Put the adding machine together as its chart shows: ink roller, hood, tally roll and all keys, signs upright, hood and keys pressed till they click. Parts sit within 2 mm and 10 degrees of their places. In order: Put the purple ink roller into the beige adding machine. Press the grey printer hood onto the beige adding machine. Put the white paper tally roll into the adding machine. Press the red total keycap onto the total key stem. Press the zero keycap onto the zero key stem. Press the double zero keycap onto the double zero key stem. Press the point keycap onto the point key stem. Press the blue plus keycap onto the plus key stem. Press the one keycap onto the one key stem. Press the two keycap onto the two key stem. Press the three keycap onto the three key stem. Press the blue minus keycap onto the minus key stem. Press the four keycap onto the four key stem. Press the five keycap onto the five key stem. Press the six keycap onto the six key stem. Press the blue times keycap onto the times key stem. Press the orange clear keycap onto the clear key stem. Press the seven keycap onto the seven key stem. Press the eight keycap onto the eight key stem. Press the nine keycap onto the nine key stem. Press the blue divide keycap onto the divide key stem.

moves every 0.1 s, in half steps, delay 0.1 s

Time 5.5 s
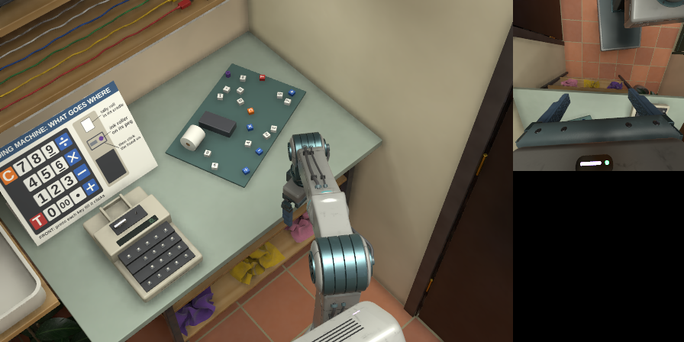C555 R516847464500600500434500425110e526759382

hold
B500500498
B500500493
B500500485
B500500476
B500500468
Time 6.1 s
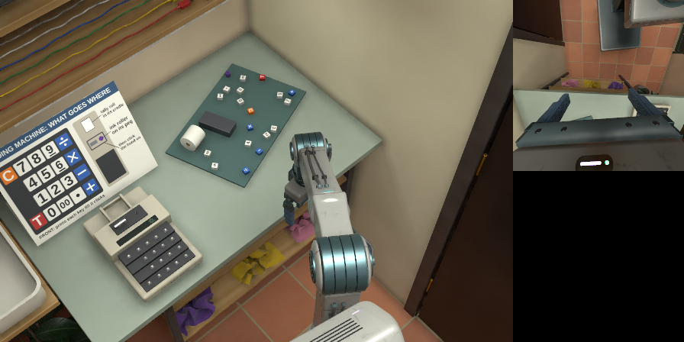C555 R518847465500600500432500426110e526759383

R502500500 B500500462
B500500456
B500500450
B500500444
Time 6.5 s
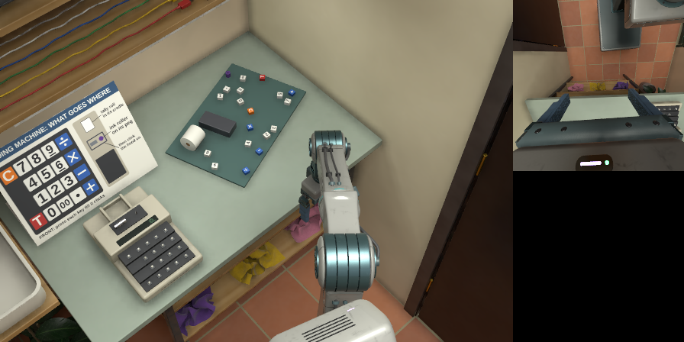C555 R531847466500600500424500435110e529759384

B500500438
B500500433
B500500428
R502500500 B500500425
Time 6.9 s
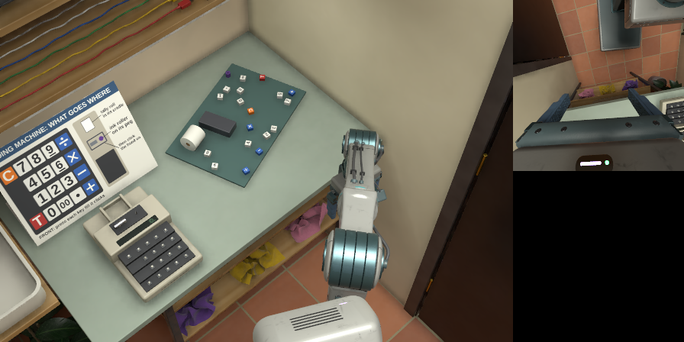C555 R550847466500600500413500450110e533759385

B500500421
B500500418
B500500416
B500500415
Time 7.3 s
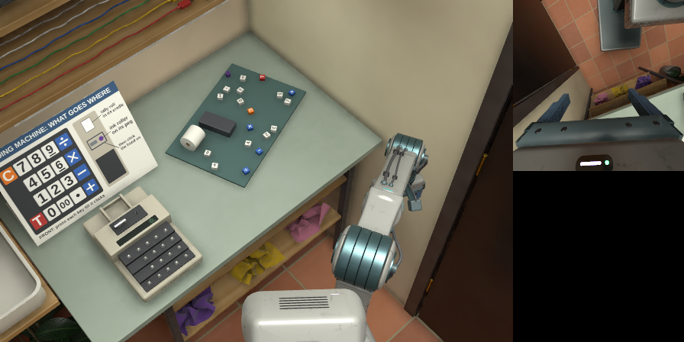C555 R574847460500600500404500472110e538759385

B500500414
B500500413
B500500414
B500500415
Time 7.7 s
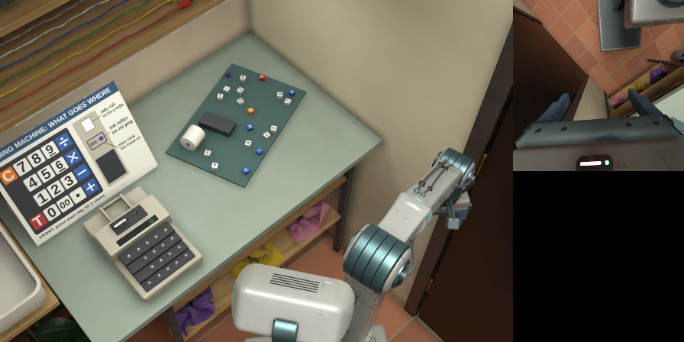C555 R596847447500600500400500497110e543759384

B500500418
B500500420
B500500424
B500500428
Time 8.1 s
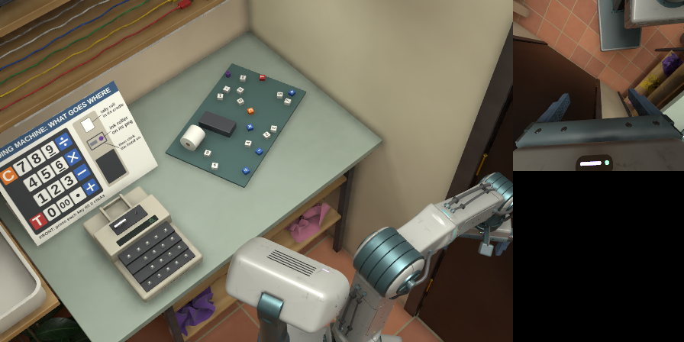C555 R615847430500600500402500521110e548759382

B500500433
B500500437
B500500443
R500500502 B500500449
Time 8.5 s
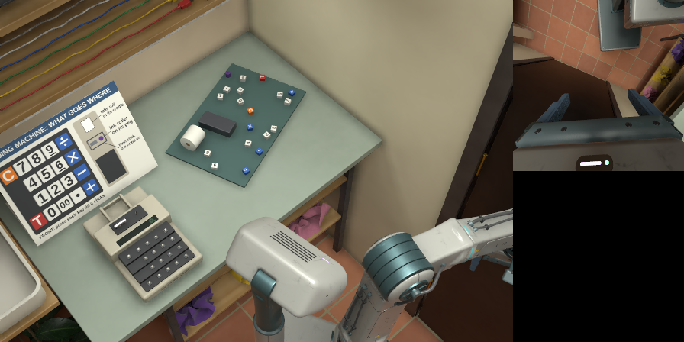C555 R626847414500600500408500540110e551759379

B500500456
B500500462
B500500469
B500500477
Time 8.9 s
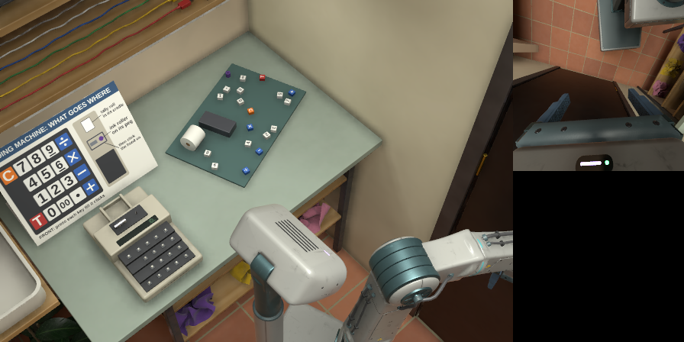C555 R632847402500600500414500551110e553759378

B500500485
R498500502 B500500492
B501500499
B504500507
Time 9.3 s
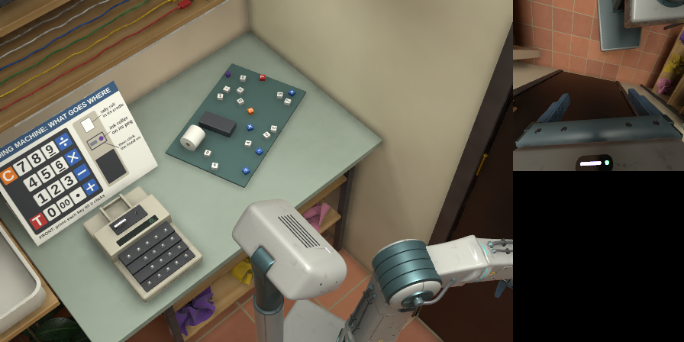C555 R633847399500600500416500554110e553759377

B508500516
B512500526
B517501534
B521501541
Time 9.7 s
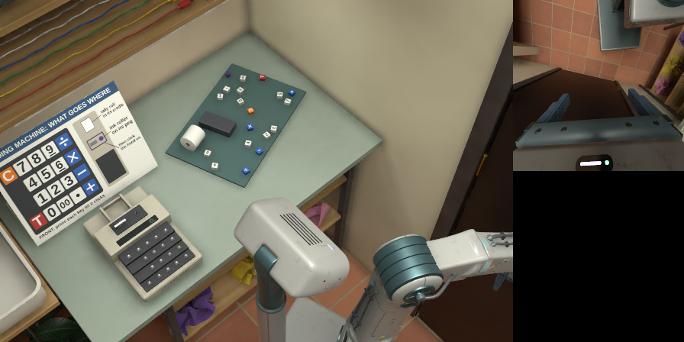C555 R633847407500600500413500550110e555759382

B525501547
R500500502 B528501553
B531502560
B534502566
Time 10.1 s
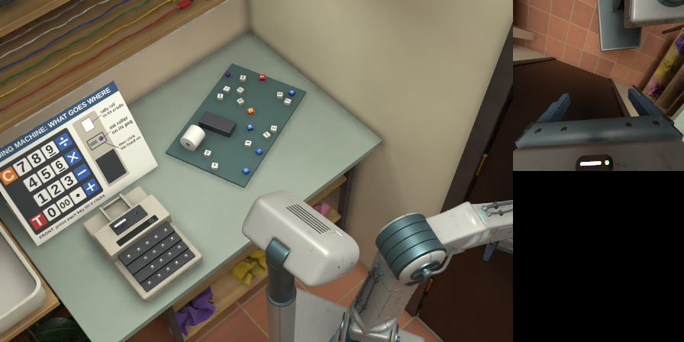C555 R631847430500600500407500537110e557759396

B537502570
B540503573
B541503578
R498500502 B542503581
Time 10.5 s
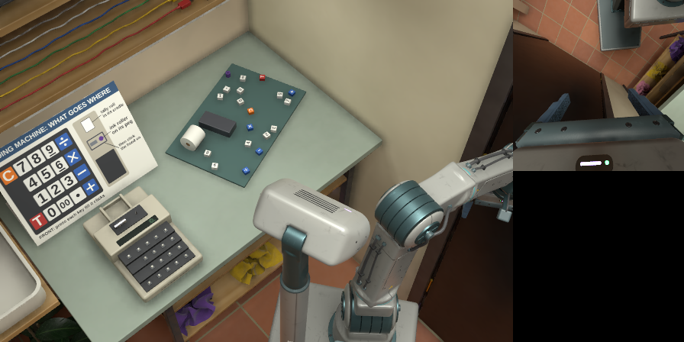C555 R623847463500600500401500516110e557759414

B543503582
B545504584
B545504585
B544504583
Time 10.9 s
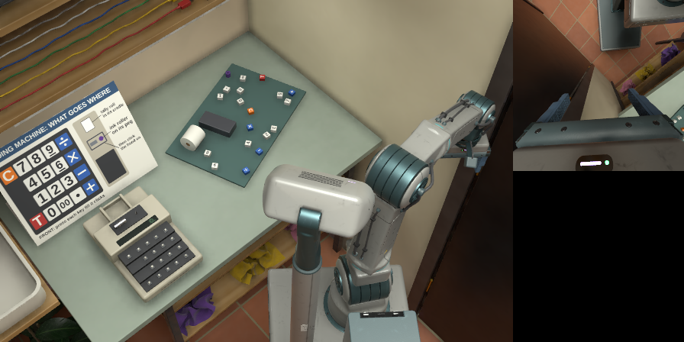C555 R603847499500600500400500491110e552759435

B543504580
B542504579
B541503576
B539503572
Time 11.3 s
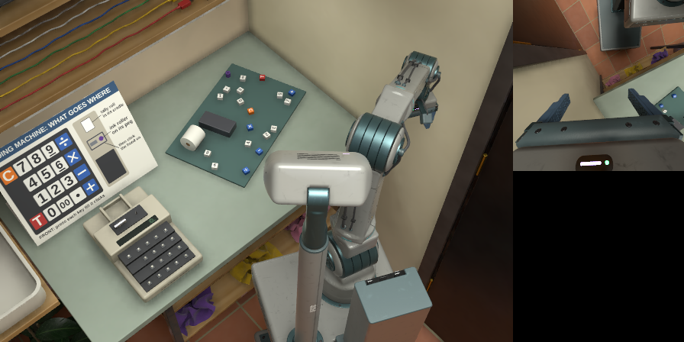C555 R576847528500600500406500467110e543759453

B537503568
B534503565
B531502557
B527502550
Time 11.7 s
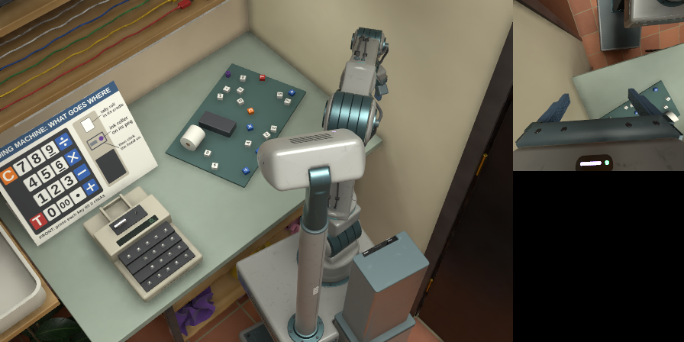C555 R549847546500600500414500449110e532759466

B524502544
R502500498 B520502538
B516501530
B512501522
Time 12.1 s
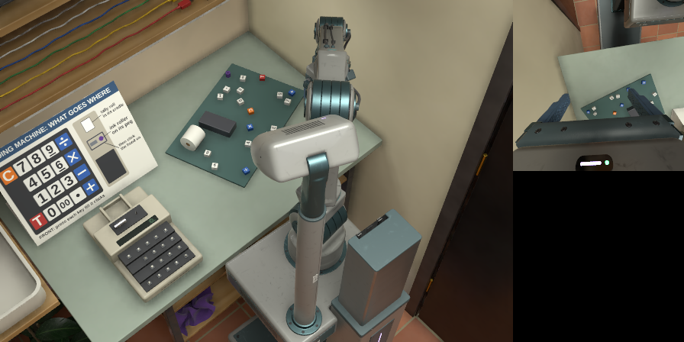C555 R531847555500600500421500438110e525759472

R502498500 B508501516
R502498500
hold
hold
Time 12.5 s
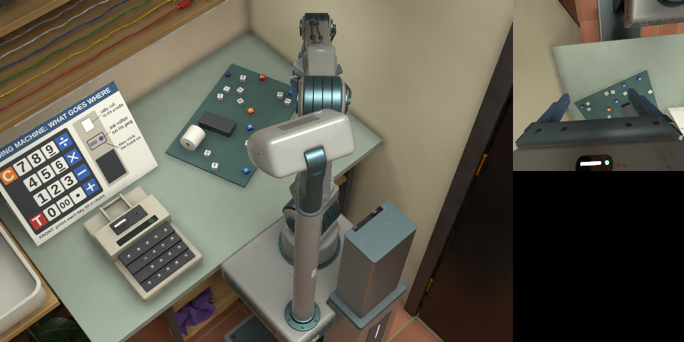C555 R525847557500600500424500435110e523759474

hold
hold
R487510515 B500500500
R470522534502496502500
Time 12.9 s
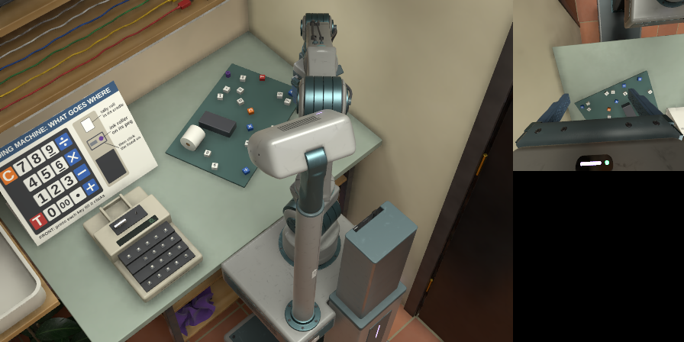C555 R526847557500600500424500435110e521759475

R448536559507486507500
R435544572513476512500
R428548579515468515500
R425550582516464519500
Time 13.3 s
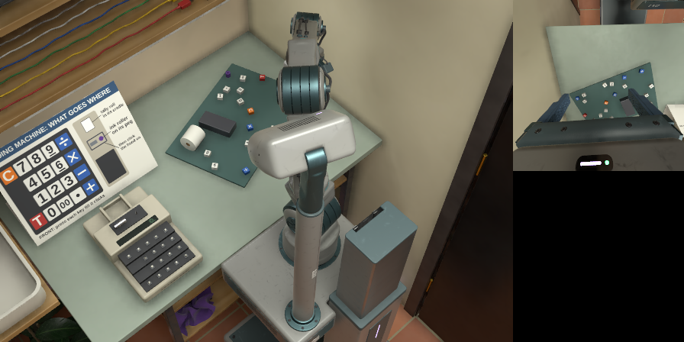C555 R514855569494600505432500426110e508762488

R426548580514466520500
R435544572513470516500
R448534555508482511500
R465522538505492507500
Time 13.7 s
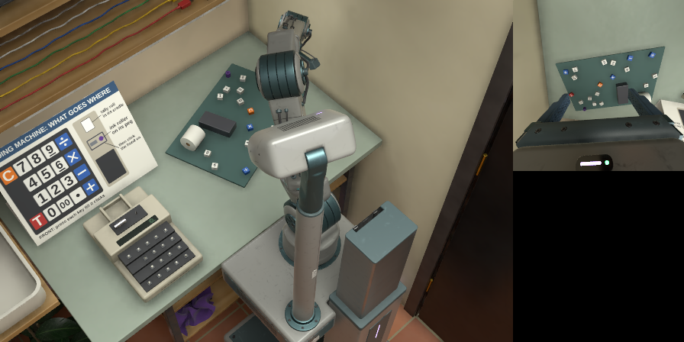C555 R499865585480597511451500413110e501768502

R483510520
R495502505
hold
R500498500500500500500
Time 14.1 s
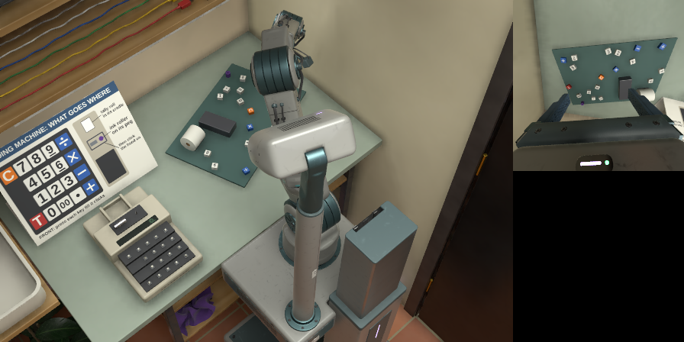C555 R496867589478597512453500412110e500769504

R500500500
hold
hold
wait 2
R485516519
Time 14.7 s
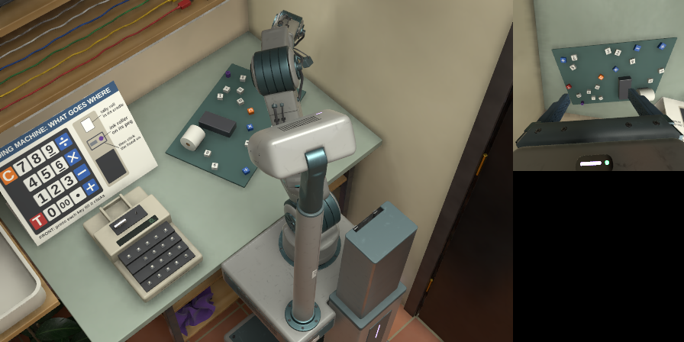C555 R496867589478597512453500412110e500770505

R468532543500500498500
R448552567497498496500e450554567
R439564581497498495460
R434572589496498493460
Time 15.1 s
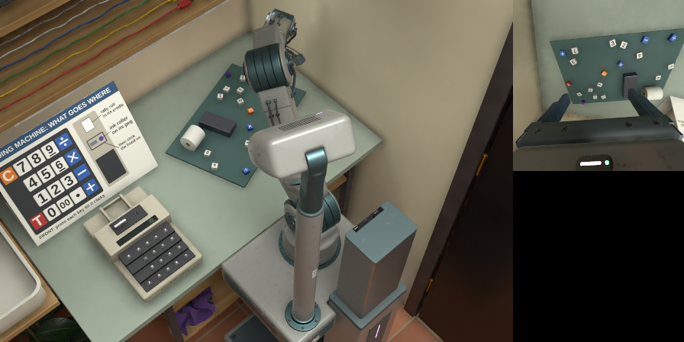C555 R488875599480597510453500412110e491780518

R432574591496498491460
R432574591496498491460
R430574591496498491460
R434572589496498493500
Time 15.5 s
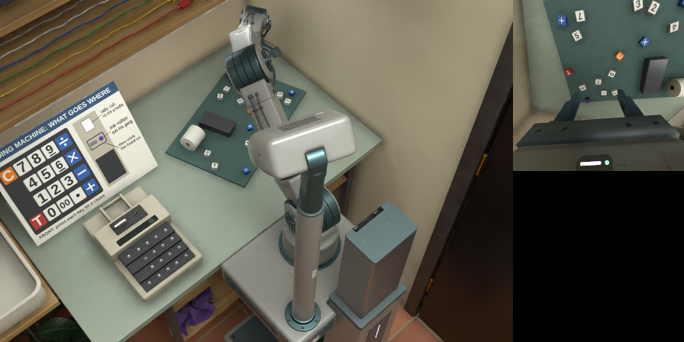C555 R473891618487599506455499411070e482803536

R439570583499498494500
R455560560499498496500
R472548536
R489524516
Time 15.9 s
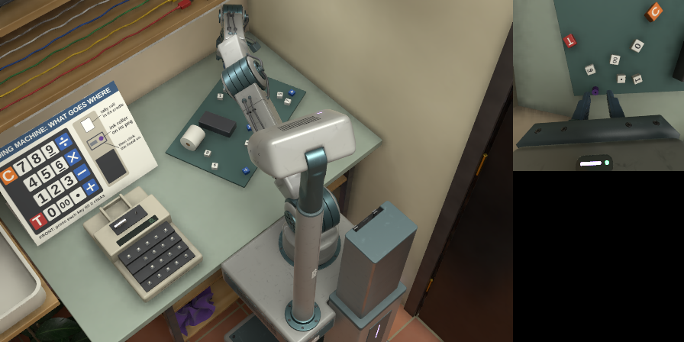C555 R463904632491600504456499410030e481823546

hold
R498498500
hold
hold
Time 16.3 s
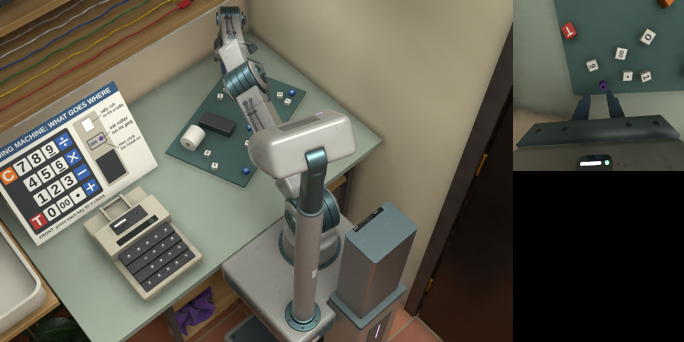C555 R461907634491599504456500410030e481827548

hold
hold
hold
R505500485497500495500
R508500470496500489500e472486483
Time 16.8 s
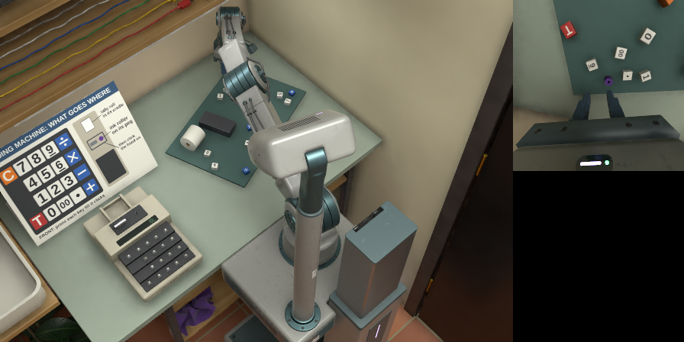C555 R462907633492600503456500410030e480827547

R506500466493500487500
R504500471494500489500
R505502483
R503500493
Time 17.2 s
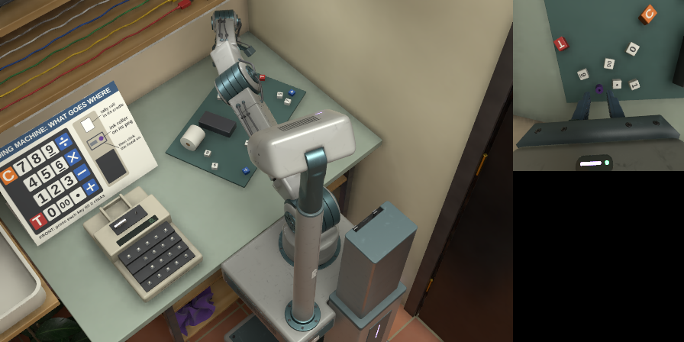C555 R463907627499600500456500410030e476824544

hold
hold
hold
hold
hold
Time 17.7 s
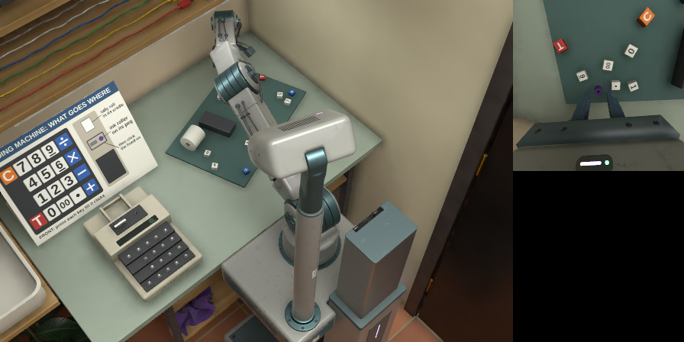C555 R463907627499600500456500410030e476824544

R500514500
R500526500
R500530500
R502524500
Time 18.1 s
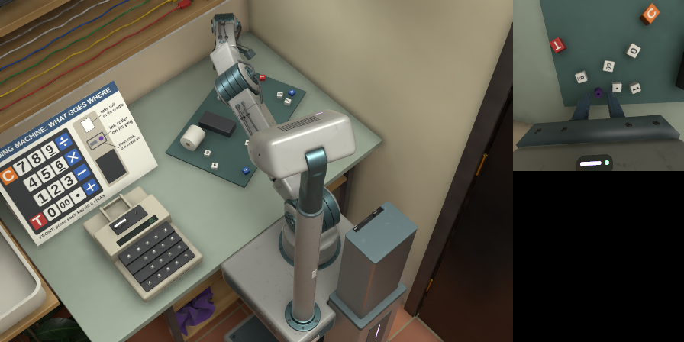C555 R463911627500600500456500410030e476826544

R502514500
R500506500
hold
R500500500500500498477
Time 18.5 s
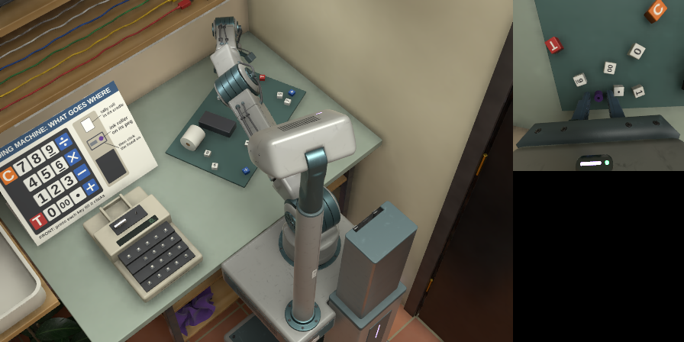C555 R463913627499600500456500410030e476827545

hold
hold
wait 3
R497474496
R494446489500496500500
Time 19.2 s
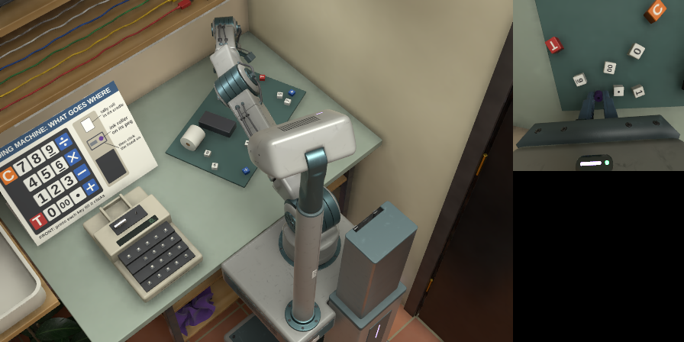C555 R463913627500600499456500410015e475826544

R484422462500490500500
R471418436500486500500
R457436409500480500500e464406421
R450462392500476500500e463414414
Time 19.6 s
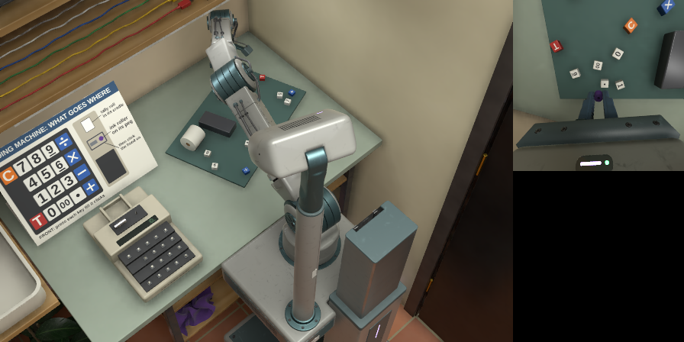C555 R459897618500600500463500407015e471809533

R447480384500474500500e468424412
R446486382498472498500e477432415
R446488382498470498500e484440418
R446488382498468500500e490444420
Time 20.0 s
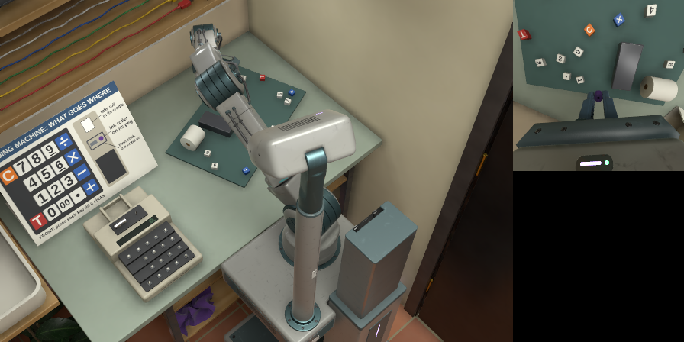C555 R447893593500600500483500402015e466794514

R448486382500468500500
R448486384500468500500
R447486384498466498500
R447488384498466498500
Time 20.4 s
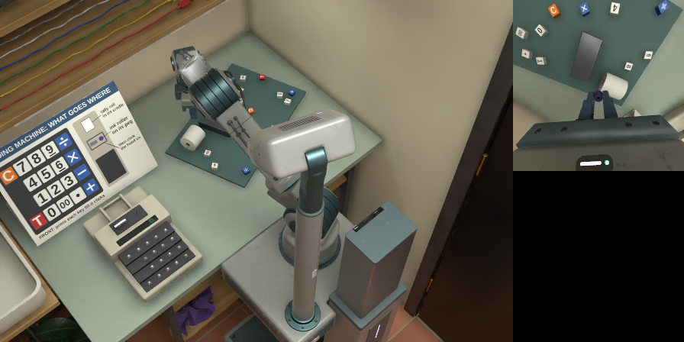C555 R436890568500600500507500400015e466783498

R447488384500466500500e507470431
R446486382500466500500e509474431
R446486382500468500500e510476439
R447486384498470500500e510478445
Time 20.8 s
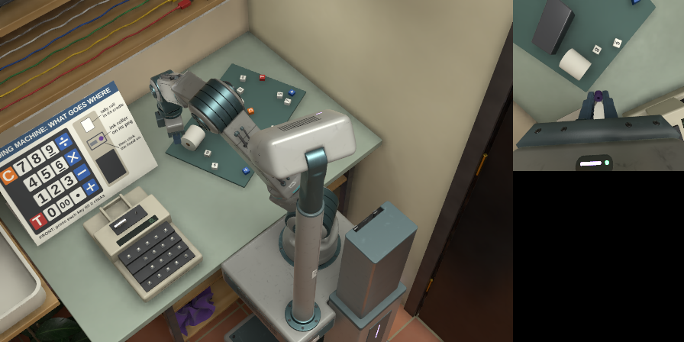C555 R425887542500600500532500405015e468777483

R447488386498470500500e508484447
R447488384500470500500
R446486382500472500500
R448486384500476500500
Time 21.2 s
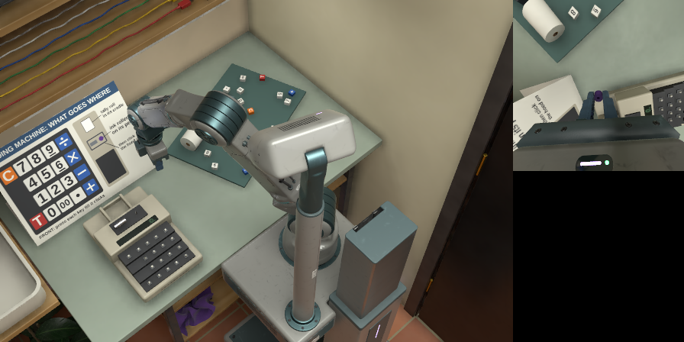C555 R414885517500600500552500415015e470774472

R449490388500480500500
R451494396498484500500
R464504420498488500500
R478512449e485510474
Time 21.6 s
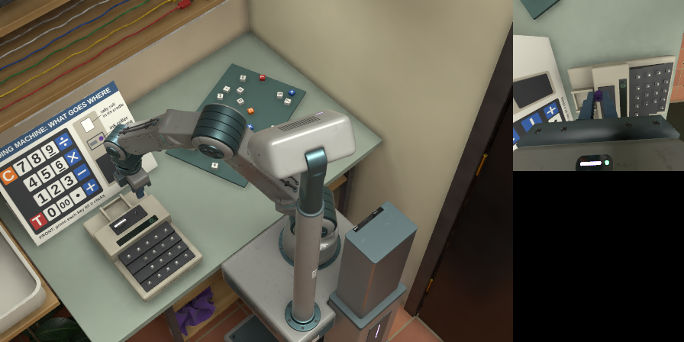C555 R403883494500600500564500423015e469774465

R489510476e489508484
hold
hold
hold
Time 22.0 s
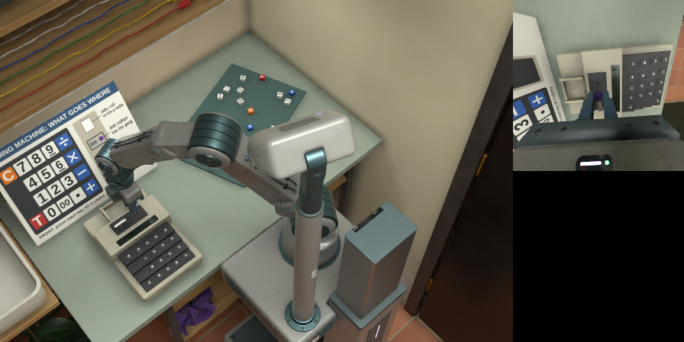C555 R401885489500600500565500424015e468775463

R500500500
hold
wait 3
R505514505
R508528509
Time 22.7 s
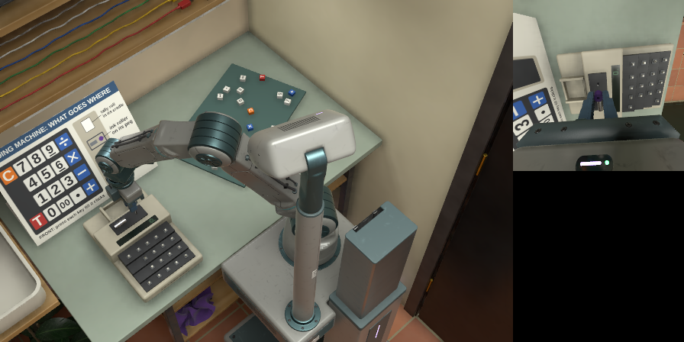C555 R401885490500600500565500424015e468775463

R507530507
R505524503
R502518502500498500500
R500516500
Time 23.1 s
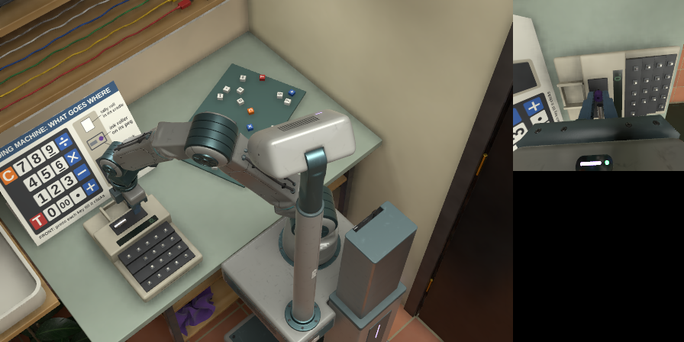C555 R403891491500600500565500424015e465777464

R500516500
R500516500
R500514500
R500512502
